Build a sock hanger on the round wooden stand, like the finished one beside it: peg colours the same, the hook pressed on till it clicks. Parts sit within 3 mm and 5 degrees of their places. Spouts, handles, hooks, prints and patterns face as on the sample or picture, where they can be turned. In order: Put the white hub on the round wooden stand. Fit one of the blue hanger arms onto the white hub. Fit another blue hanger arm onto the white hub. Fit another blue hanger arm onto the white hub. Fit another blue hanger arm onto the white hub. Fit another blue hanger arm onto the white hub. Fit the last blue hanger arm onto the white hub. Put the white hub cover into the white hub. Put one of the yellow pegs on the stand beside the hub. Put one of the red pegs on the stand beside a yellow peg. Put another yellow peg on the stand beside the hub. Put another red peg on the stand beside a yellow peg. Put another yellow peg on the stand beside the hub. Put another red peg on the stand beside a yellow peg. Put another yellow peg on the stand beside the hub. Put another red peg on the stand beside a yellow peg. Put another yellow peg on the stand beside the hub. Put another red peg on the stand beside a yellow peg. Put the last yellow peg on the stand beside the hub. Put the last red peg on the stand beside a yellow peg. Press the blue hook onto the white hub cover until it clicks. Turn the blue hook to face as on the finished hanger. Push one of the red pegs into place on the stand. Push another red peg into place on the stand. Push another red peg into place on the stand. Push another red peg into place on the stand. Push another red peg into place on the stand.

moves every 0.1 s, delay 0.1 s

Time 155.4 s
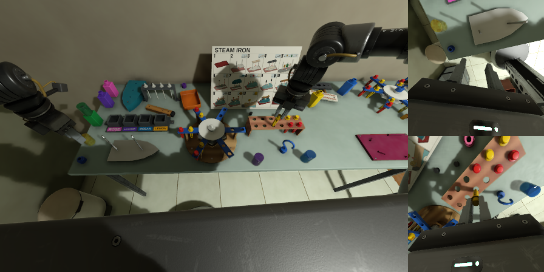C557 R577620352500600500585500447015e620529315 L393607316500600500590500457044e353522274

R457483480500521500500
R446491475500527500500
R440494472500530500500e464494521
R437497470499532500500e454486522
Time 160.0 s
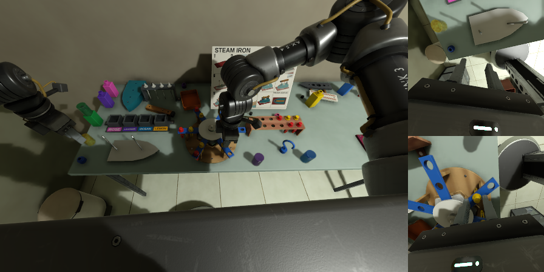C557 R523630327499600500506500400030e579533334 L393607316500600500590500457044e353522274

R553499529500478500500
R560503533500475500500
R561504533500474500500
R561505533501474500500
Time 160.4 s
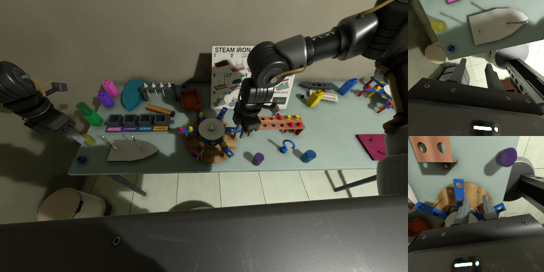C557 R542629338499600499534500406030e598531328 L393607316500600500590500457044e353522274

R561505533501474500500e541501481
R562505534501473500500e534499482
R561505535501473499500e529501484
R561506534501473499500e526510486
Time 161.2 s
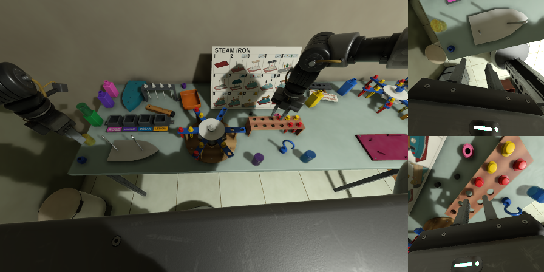C557 R586635362499600499585500447030e618537318 L393607316500600500590500457044e352522274

R508516505e500514502
R501510501e500508501
hold
hold
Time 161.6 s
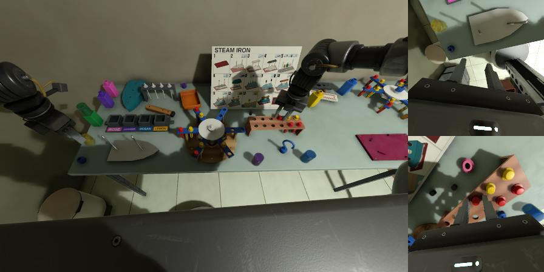C557 R590640364499600500587501451030e619541318 L393607316500600500590500457044e353522274

hold
hold
R500500500
hold
hold
R499500500
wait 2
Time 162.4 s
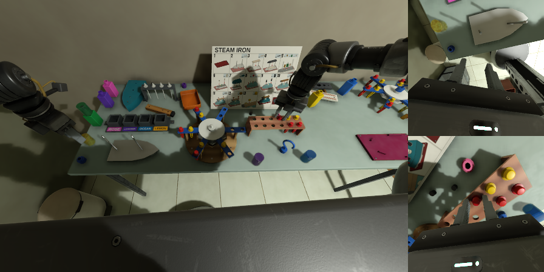C557 R590640364499600500587501451030e619541318 L393607316500600500590500457044e353522274

hold
R500500500500500500479
hold
hold
hold
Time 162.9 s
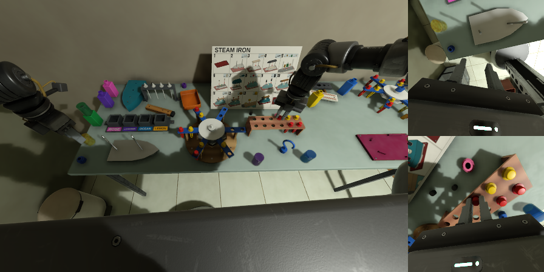C557 R590640364499600500587501451015e619541318 L393607316500600500590500457044e353522274

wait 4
R500490500
R500479500
R500465500
R499459499
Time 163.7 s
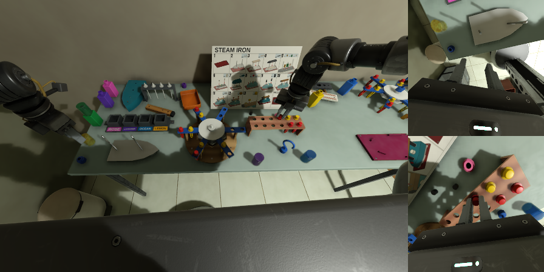C557 R589633364499600500587501451015e620537317 L393607316500600500590500457044e353522274

R495460496500502499500
R488466490499505499500
R475476481499512500500
R462484471499518500500e495489501
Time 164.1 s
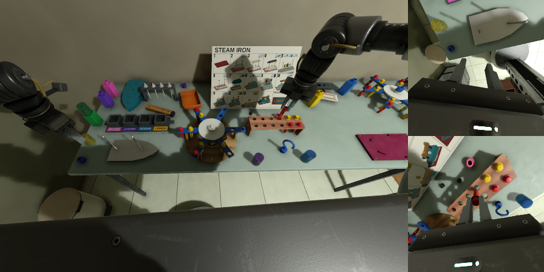C557 R585619361500600500584500445015e620530315 L393607316500600500590500457044e353522274

R451491464500523500500e489485504
R446495460500524500500e481484509
R444497458499525500500e477489513
R444497457499526500500e472494516
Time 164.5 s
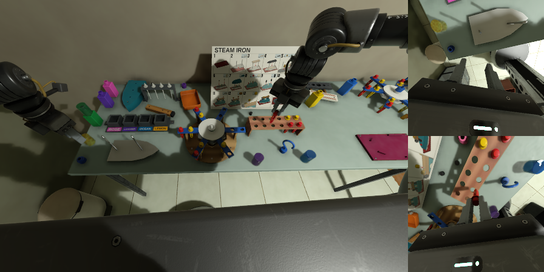C557 R568617348500600501566500425015e614525318 L393607316500600500590500457044e353522274

R445498458499526500500e467495518
R444498457499526501500e460494519
R444498458499526501500
R444498458500526500500
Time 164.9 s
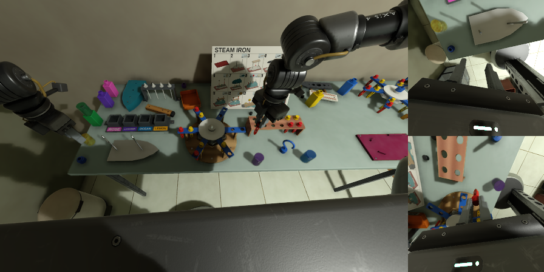C557 R547616332500600500537500407015e600523325 L393607316500600500590500457044e353522274

R448500461500524500500
R454501466499521500500
R468505476499515501500
R481508485499509501500
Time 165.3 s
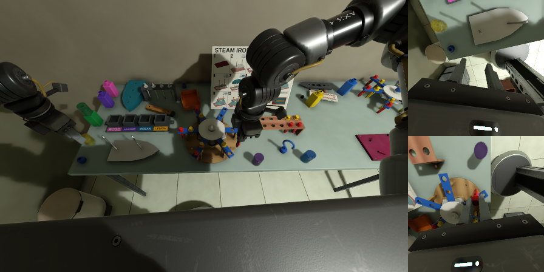C557 R528616318501600500508500400015e581522331 L393607316500600500590500457044e353522274

R492508493500505501500
R498505498
hold
hold
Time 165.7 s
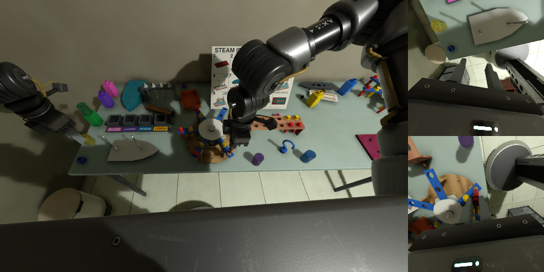C557 R525619316500600500501500400015e578524332 L393607316500600500590500457044e353522274

R500500500
hold
hold
R501504500
R501508500
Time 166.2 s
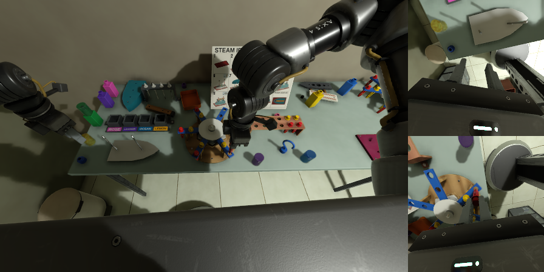C557 R525619316500600500502500400015e578525332 L393607316500600500590500457044e353522274

R501516500
R501522500e497517505
R501527500e495520505
R500526500
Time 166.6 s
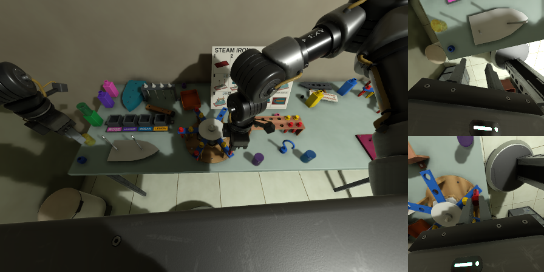C557 R525625316500600500502500400015e577531334 L393607316500600500590500457044e353522274

R500521500
R500516500
R500512500
R500510499
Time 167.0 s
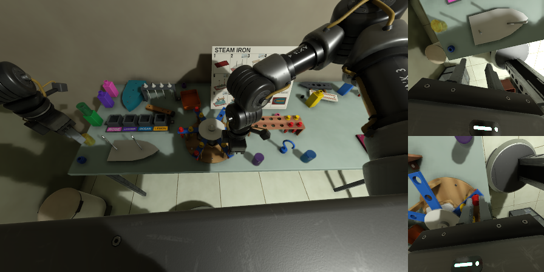C557 R525634316500600500502500400015e576537335 L393607316500600500590500457044e353522274

hold
R500502500
hold
hold
R500500500501500500515
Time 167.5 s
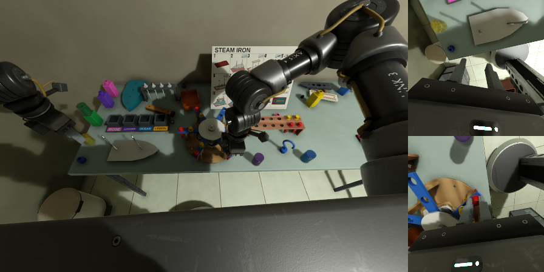C557 R525635316500600500502500400015e575538335 L393607316500600500590500457044e353522274

hold
hold
hold
hold
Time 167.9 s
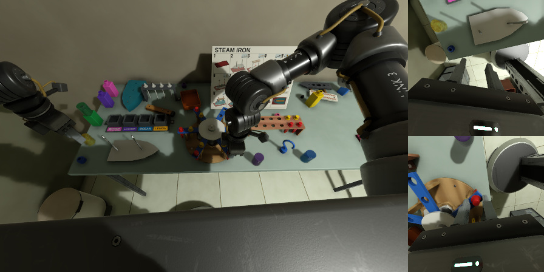C557 R525635316500600501502501400030e575538335 L393607316500600500590500457044e353522274

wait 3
R502491500
R505482502
R515479510
R528484518
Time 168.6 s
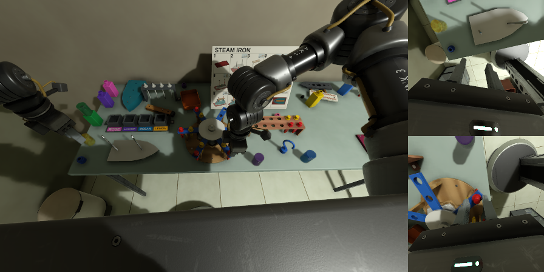C557 R527630317500600501502501400030e579534334 L393607316500600500590500457044e353522274

R544493529
R556500536499500500500e564499481
R563504540e564502477
R564505541e558503475
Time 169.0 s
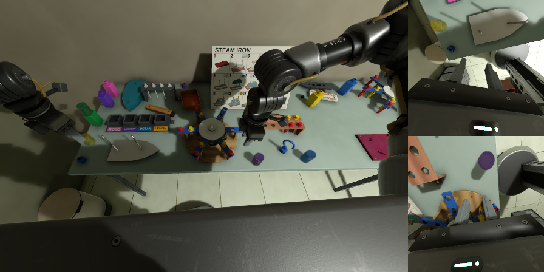C557 R546629329500600500502500400030e601533327 L393607316500600500590500457044e352522274

R564505541e552504474
R563505541
R563505541
R564505542
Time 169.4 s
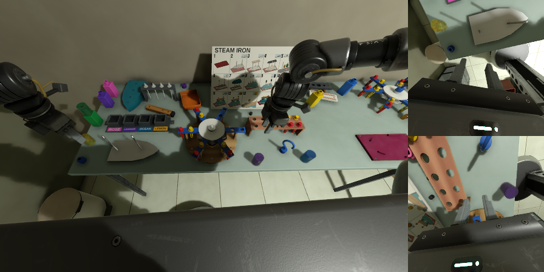C557 R574631347500600500502500400030e618535318 L393607316500600500590500457044e353522274

R564505541
R561506540e511504492
R551511533e505505497
R539516527e499507502
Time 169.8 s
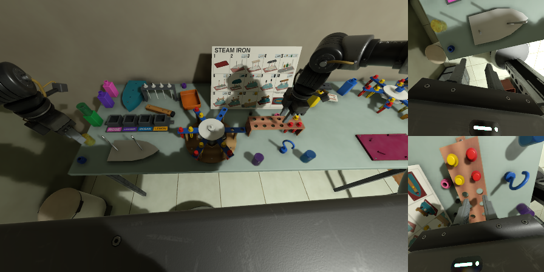C557 R595634361499600500501500400030e624537314 L393607316500600500590500457044e352522274

R523519516e497510504
R510517508e497511504
R502511502
hold
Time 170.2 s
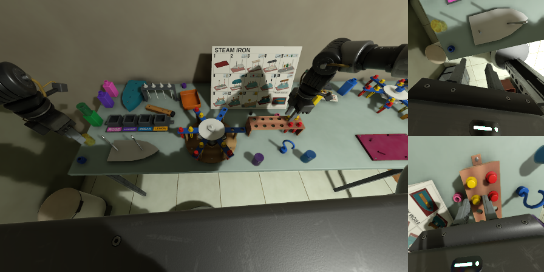C557 R600640364500600500502500400030e623541315 L393607316500600500590500457044e353522274

hold
hold
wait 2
R500500500500500500479
hold
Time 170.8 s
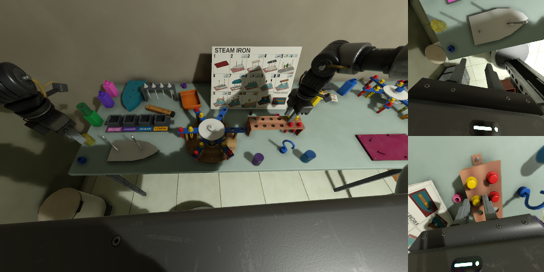C557 R600640364500600500502500400030e623541315 L393607316500600500590500457044e353522274

hold
hold
hold
hold
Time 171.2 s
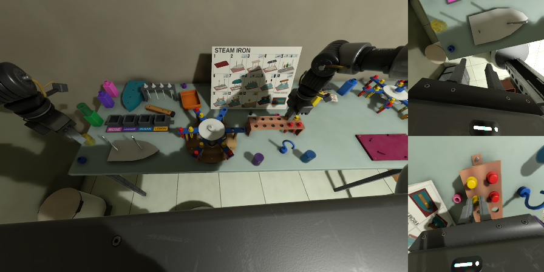C557 R600640364500600500502500400014e623541315 L393607316500600500590500457044e353522274

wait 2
R500490500
R500479500
R499465500
R498458499
R493459499499497500500
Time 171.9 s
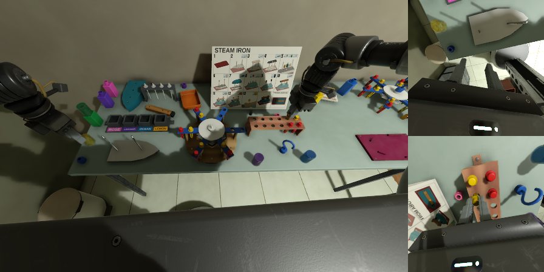C557 R600631364500600500502500400014e624535313 L393607316500600500590500457044e353522274

R485466500499494500500
R468476501499488500500e484482508
R452484501500482500500e476484514
R439491500500477500500e467487520
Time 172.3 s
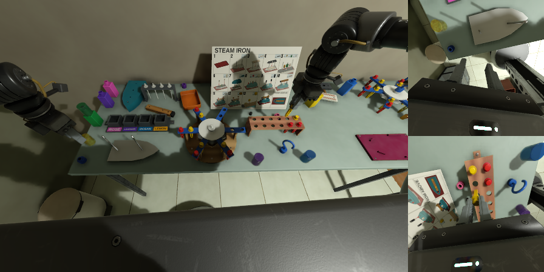C557 R589619364500600500516500401014e619528316 L393607316500600500590501457044e352522274

R433495500500475500500
R430497501500475500500
R430498501500474501500
R431497501500474501500
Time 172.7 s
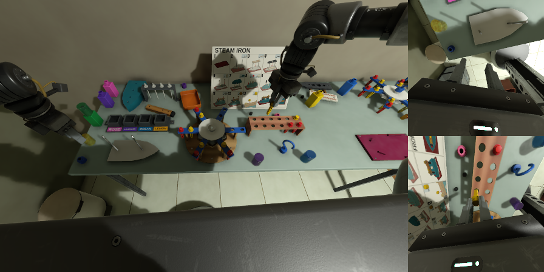C557 R566617365501600500543500410014e603526324 L393607316500600500590500457044e353522274

R431497500500474501500e448493518
R431497500500475500500
R432497500500475500500
R437498500500476500500
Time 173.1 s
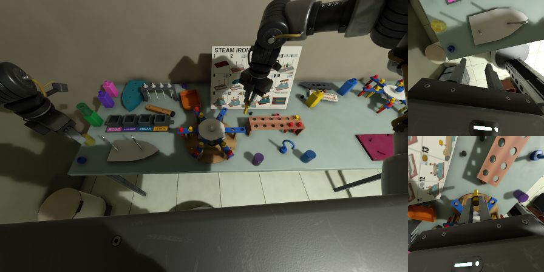C557 R536616365500600499574499433014e582523331 L393607316500600500590500457044e353522274

R446501501500479500500
R461505501500485500500
R476508500500491501500
R490507500
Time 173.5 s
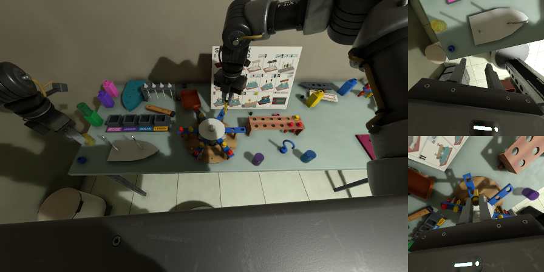C557 R520617365501600499587499451014e567525333 L393607316500600500590500457044e353522274

R497505500
hold
hold
hold
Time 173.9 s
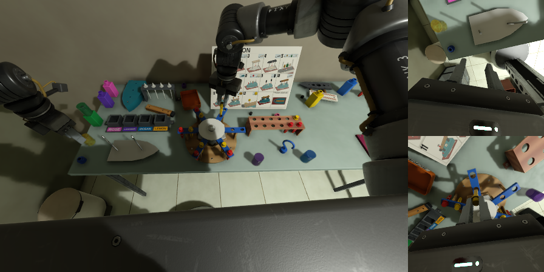C557 R519619365500600499588500452014e566526334 L393607316500600500590500457044e352522274

hold
hold
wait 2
R501503500
R501508500501500500500
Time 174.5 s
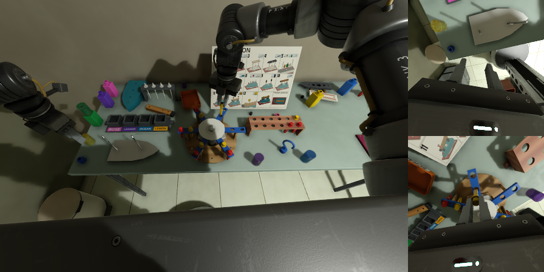C557 R519619365500600499588500452014e567526334 L393607316500600500590500457044e353522274

R501516499
R501522499
R501527500e499514503
R500527500
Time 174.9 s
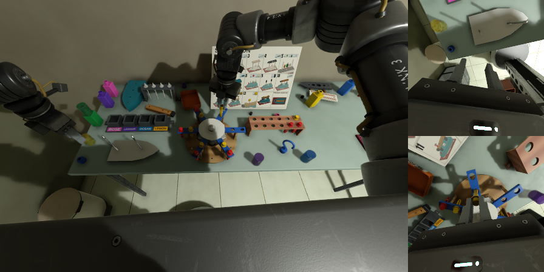C557 R519625365500600500588500452014e566531335 L393607316500600500590500457044e353522274

R500522500
R500515500
R500511500
R500509500
